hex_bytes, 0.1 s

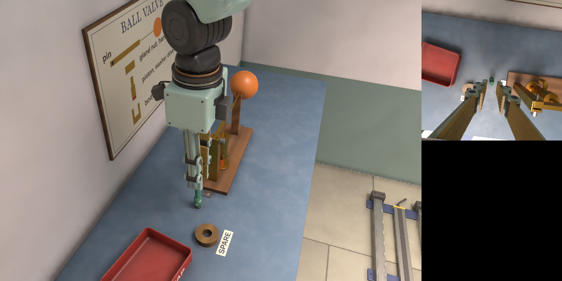R -17 538 548, 0 100 0, 33 0 95, 26. Camera 645, 1 63 78, 100 -2 0

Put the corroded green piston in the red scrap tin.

7F97FF813800800800D9E
